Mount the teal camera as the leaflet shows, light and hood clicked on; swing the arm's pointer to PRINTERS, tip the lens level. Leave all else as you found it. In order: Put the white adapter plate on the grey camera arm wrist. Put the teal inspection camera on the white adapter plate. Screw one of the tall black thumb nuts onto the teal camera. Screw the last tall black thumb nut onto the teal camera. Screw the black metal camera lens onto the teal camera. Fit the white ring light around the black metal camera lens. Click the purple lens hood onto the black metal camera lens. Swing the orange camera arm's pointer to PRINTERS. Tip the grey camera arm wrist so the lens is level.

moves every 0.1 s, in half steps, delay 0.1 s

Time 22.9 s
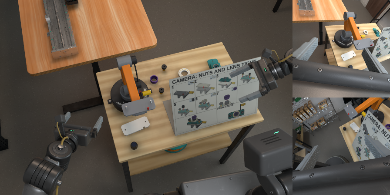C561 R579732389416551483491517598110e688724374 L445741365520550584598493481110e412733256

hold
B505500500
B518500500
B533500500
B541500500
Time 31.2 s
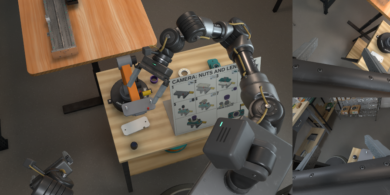C561 R494732382449551431427517566110e584724444 L418745321463578551575493566110e426680229

L477486480496490507500e513470496
L482490482497492506500e513476499
L486492486497494506500e508482497
L490494490497496503500e506488500
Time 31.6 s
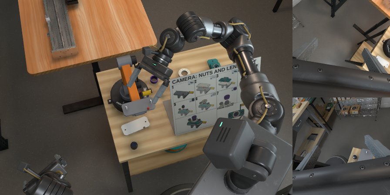C561 R494732382449551431427517566110e584724444 L413742317456577546571498571110e429674228

L494494494e504492501
L499498499500498500500
hold
L500500500
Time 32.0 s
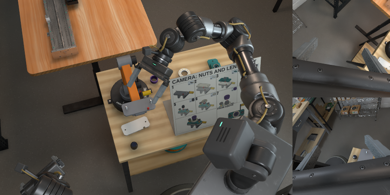C561 R494732382449551431427517566110e584724444 L412741316454577544569500572110e429672228

hold
hold
R506502517501510499500 L510512513500510500468
R511504540504524499500 L521528530501522501500
R520508574507542496500 L540552554503538503500
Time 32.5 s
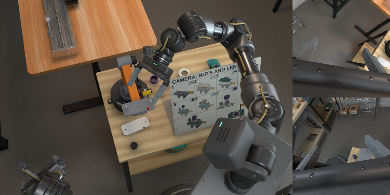C561 R494733384447552433430517569110e585724445 L413742317456577546572500569107e429673228

R526510599510556493500 L555568572503552503500
R533512620510568490500 L565580585504562501500e469572528
R537514633511574489500 L567584589504566501500
R541514637510576487500 L569586589507568501500
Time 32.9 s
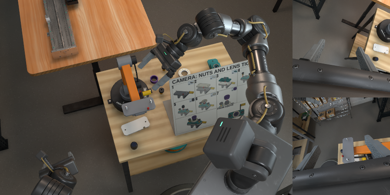C561 R500735404428559462464515592110e601721445 L424756332474575560592500540078e424684233

R544514637511576486500 L571586588507568501500
R545514636510576484500e534462494 L571586588506568500500e480578562
R547514637508578483500e524448496 L571588588506570500500e486572576
R550514637506578483500e511440497 L572588586507570499500e493568586
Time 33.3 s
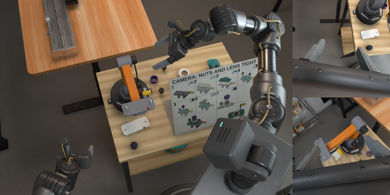C561 R509737431426567505516509598110e612716443 L438773349503573568600500495078e419700243

R554512636504576482500e496440499 L572588583506568497500e501568600
R551510627503572483500e483442500 L574588582506568497500e509564613
R545510610501564484500e476444499 L572586581506568497500e526560624
R535508583501548487500e477450497 L571588579506568497500e538558637
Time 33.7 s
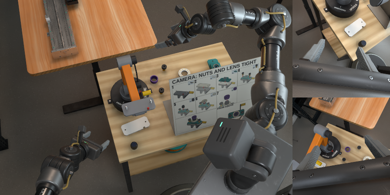C561 R519740457446574539562504579110e613704443 L452791366535571561587500450078e419713263

R525504554500532492500e483462497 L568586576504566496500
R514500528501518496500e490478499 L567582572504564496500
Re493488499 L559574565503558497500
L545556551501544499500
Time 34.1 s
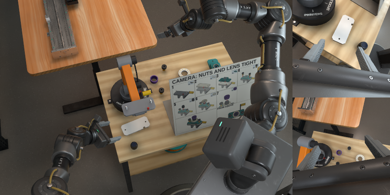C561 R524741467458576549576501565110e610697442 L466808380561568541556500417078e429724291

L530536533501528499500
L513518516500514500500
hold
L497500500501500501500
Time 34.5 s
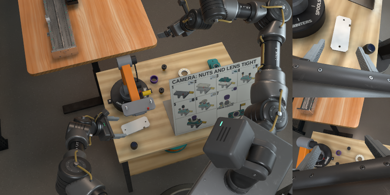C561 R524741467458576549576500564110e610697442 L471815386568567529539500408078e442732309

hold
hold
L516516507500498500500
L530530513
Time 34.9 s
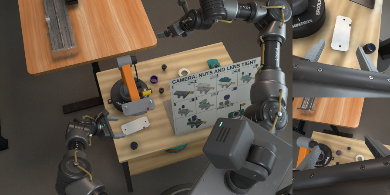C561 R524741467458576549576500564110e610697442 L471815386568567529539500408078e442732309

L540540514
L535538516
L530536513500498500500
L521528510
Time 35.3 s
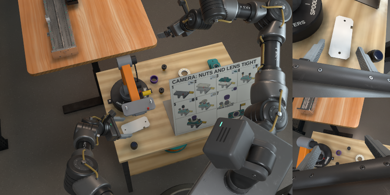C561 R524741467458576549576500564110e610697442 L478822389568567530540500408078e447738312

L513518504
hold
hold
L500500500500500500460
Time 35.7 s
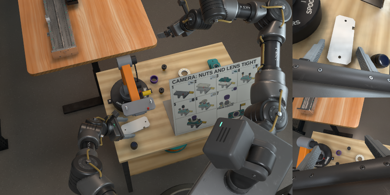C561 R524741467458576549576500564110e610697442 L481825390568567530541500409078e450741313

L500500500500500500460
L500500500500500500460
L499500499500500500460
L499498499500500500460
L499498499500500500490
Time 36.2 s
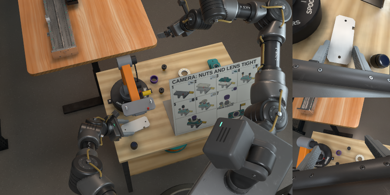C561 R524741467458576549576500564110e610697442 L480825390568567530541500409055e450741313

L500500500500500500490
L500500500500500500490
hold
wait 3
L487492493
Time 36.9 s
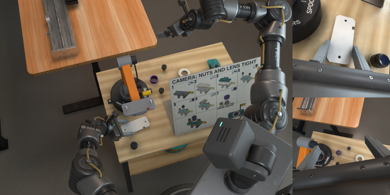C561 R524741467458576549576500564110e610697442 L480825390568567530541500409055e450741313

L472484486
L449478475
L442474465
L459452453500502500500
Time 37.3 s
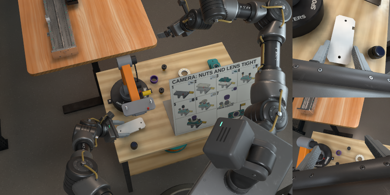C561 R524741467458576549576500564110e610697442 L473822387568567530541500409055e446739311

L490426445500506500500
L518402439500508500500
L537392438499508499500
R501500499 L545386441499508499500
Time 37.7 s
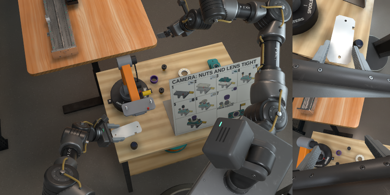C561 R523741467458576549576500564110e610697442 L472808376568567528538501407055e435726301

L544384448499508499500
L540378460501508499500
L535374476501508499500
L528374500499510499500
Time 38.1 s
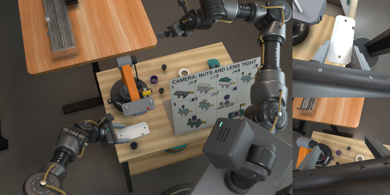C561 R524741467458576549576500564110e610697442 L480784367570567525534501406055e428708290

L521382518499508499500
L514408528499506499500
L507440524500504500500
L501470516
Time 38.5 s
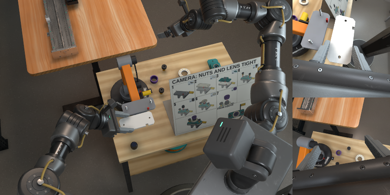C561 R524741467458576549576500564110e610697442 L484764370571567521529500404055e430694290

L500488506
hold
hold
hold
L501502521
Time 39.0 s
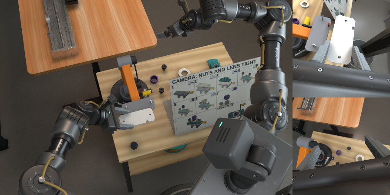C561 R524741467458576549576500564110e610697442 L484761371571567521528500404055e431692291

L503502545
L504504566
L504506575500498500500
L503510571
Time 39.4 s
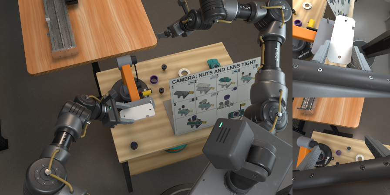C561 R524741467458576550576500564110e610697442 L484761378571567521528500404055e435694298

L503514557501498499500
L501520535
L500524517
L500516506
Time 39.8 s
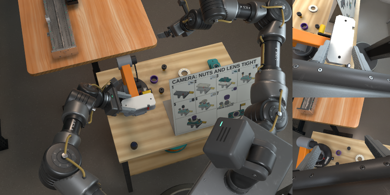C561 R524741467458576549576500564110e610697442 L485764390572567521529500404055e441698308

hold
hold
hold
hold
L499500499
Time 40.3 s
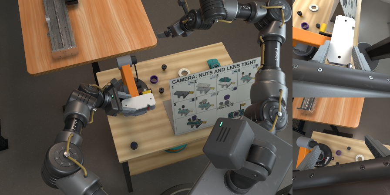C561 R524741467458576549576500564110e610697442 L485766391571567522529500404055e442699309

hold
L499498499
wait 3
L501502499
hold
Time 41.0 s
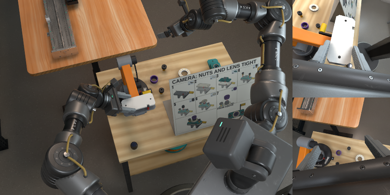C561 R524741467458576549576500564110e610697442 L485766391571567522529500404055e441699309

L501508499
L500512500
hold
hold
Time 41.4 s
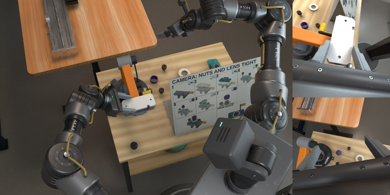C561 R524741467458576549576500564110e610697442 L485768391571566522529500404055e441700309

hold
L500510497
L500520497
L500526500
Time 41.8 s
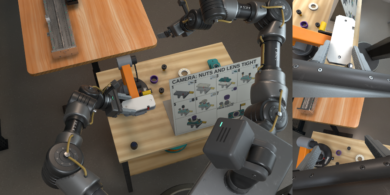C561 R524741467458576549576500564110e610697442 L485769391571567522529500404055e441701309

L500522500
L500514500
hold
hold
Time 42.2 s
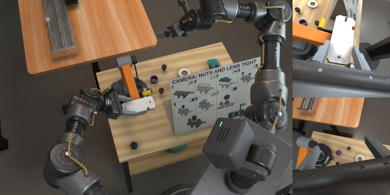C561 R524741467458576549576500564110e610697442 L485773391571566522529500404055e442703310

L500502497500500500514
hold
L500502500
hold
L500498500
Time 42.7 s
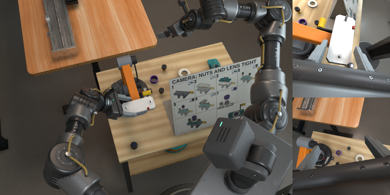C561 R524741467458576549576500564110e610697442 L485773391571567522529500404069e442704310

hold
R507506501497502497464 L496488499
R521522501494504494500e510500499 L490468496
R541544504490508493500e525496494 L479446487500494500491
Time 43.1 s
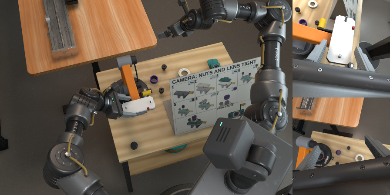C561 R524742467459577549577500564105e610697442 L485772391571567522529500404069e442703310

R564566507486514489500e537494491 L466436475499486501500
R582580508482518487500e542498489 L449440458499468501500
R591588508479520484500e545502489 L429452435499444504500
R591590508477520486500e544514490 L415464418499426504500
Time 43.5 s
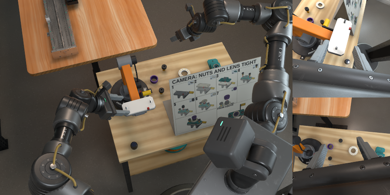C561 R538756469470585544583500556074e616696441 L477760385566568532544500410060e435696300

R589590507477520486500 L409470407497420503500
R589592507477518486500 L409472404496420501500
R592594510476520487500 L408472405494420503500e479472354
R593594511475520489500 L407472404494420503500e494466370
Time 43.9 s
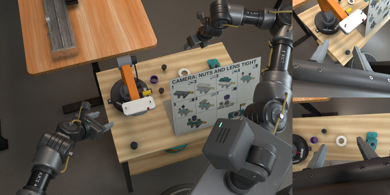C561 R555774470484593533590500545074e624701439 L458754367539570560584500446060e422692267

R592592510476520490500 L408472402494420503500
R591590508476520490500 L405472400493420501500
R591590506476520490500 L404472395493420501500
R585586508476518493500 L405474397493420499500e523456432
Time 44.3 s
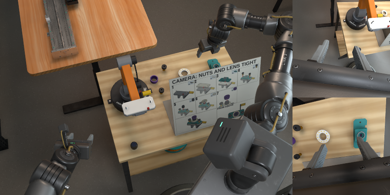C561 R574792472494598517595500531074e631708437 L439749347501572569600500499060e422686243

R585586508476518493500 L405474394493418499500e525450446
R569570507480516494500 L409474398493422499500e527450462
R552552504486512497500 L415476401493426499500e524454473
R528530503493506499500 L429480415493438499500e520462489
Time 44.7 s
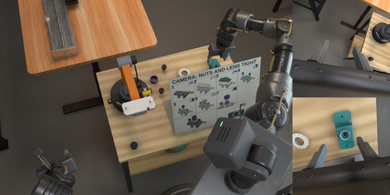C561 R589808473499600502598500520074e632712437 L421743327467575558586499551060e426678230

L450486439496456499500e514472497
L470494465496474499500
hold
hold
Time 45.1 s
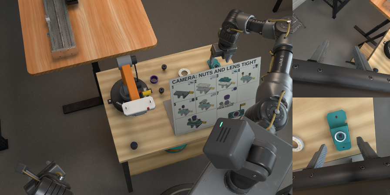C561 R592811473500600500598500519074e632713437 L412741316454576545569499572060e429673227

hold
L500498500
R500502500
R500522500
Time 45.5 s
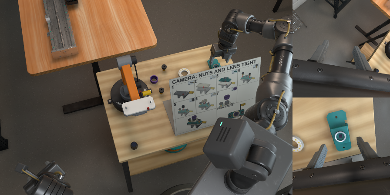C561 R591811473500600500598500519074e632713437 L412741316454577544569500572060e430672228

R499544501e483518508
R497558503e479524507
R497556503500502500500e480522506
R499548501e480520508
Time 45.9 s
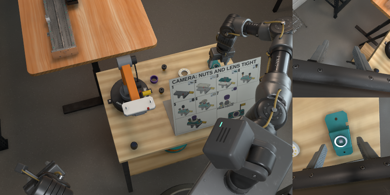C561 R591819474500600500598500518074e629716438 L412741316454577544569500572060e430672228

R500536500500500500500
R501522499
hold
R500500500 L500500500
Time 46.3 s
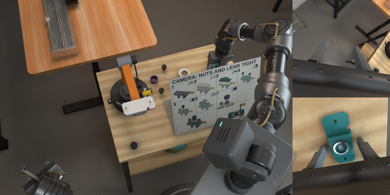C561 R591826474500600500598500518074e626719439 L412741316454577544569500572060e430672228

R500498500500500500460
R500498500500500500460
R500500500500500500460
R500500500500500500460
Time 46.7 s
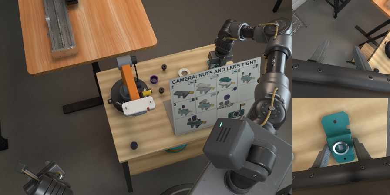C561 R591826474500600500598500518052e626719439 L412741316454577544569500572060e430672228

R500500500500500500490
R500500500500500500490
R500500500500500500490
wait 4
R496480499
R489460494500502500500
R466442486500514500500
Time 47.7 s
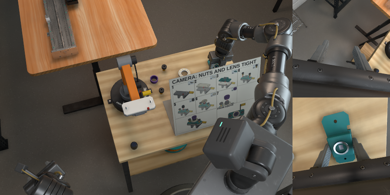C561 R591825474500600500598500518051e626719439 L412741316454577544569500572060e430672228

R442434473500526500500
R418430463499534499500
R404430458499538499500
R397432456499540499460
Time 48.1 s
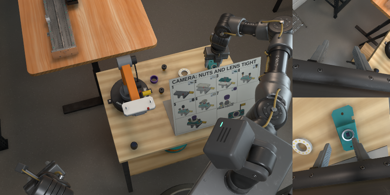C561 R581812469500600500600500503049e626715439 L412741316454577544569500572060e430672228

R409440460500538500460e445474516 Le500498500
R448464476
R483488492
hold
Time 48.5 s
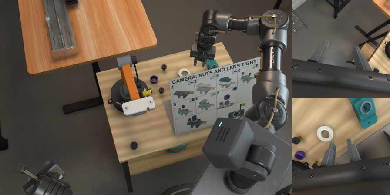C561 R564801462500600501598500480022e617711442 L412741316454577544569500572060e430672228

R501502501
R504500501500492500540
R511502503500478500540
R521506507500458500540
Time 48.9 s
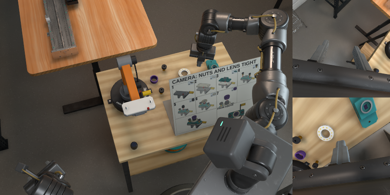C561 R564801463500600500598500481000e617711442 L412741316454577544569500572060e430672228

R533512513500440500540
R538514516500426500540
R541516516500420500535
R540514514500420500500
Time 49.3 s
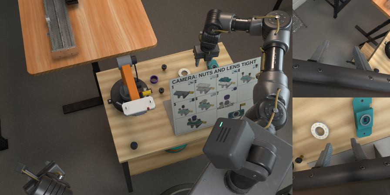C561 R570803465500600500598500519054e621712441 L412741316454577544569500572060e430672228

R542514514500420500500
R542514514500420500500
R542514514500420500500
R541514516500420500500e523498492
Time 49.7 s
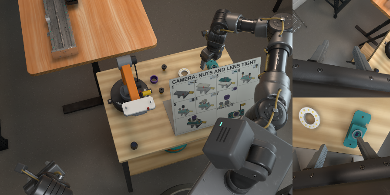C561 R578806467500600500574500567074e626713439 L412741316454577544569500572060e430672228

R541514516500418500500e518498493
R540514514501420501500e523500492
R541514516500422500500
R537512514500432500500
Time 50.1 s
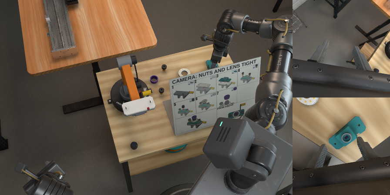C561 R586809470500600500527500596074e630713438 L412741316454577544569500572060e430672228

R527510510500448500500
R517506506500466500500
hold
hold
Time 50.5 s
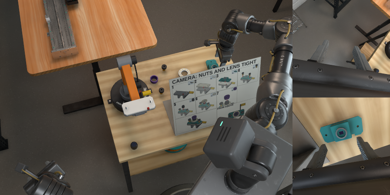C561 R592811472500600500489500599074e632714437 L412741316454577544569500572060e430672228

hold
R493516499
R486532500500498500500
R483544500
